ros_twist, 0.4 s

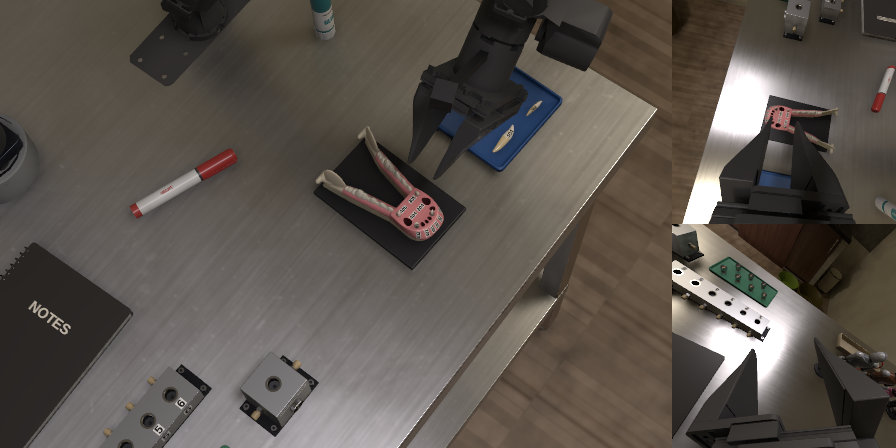R 275 -311 130, 86 8 -51, 41 -70 58, 75. L 440 262 117, 3 -64 -77, -100 -1 -3, 30. Camera 749 -150 1166, -30 26 -92, 78 62 -8

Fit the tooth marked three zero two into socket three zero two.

finished: true
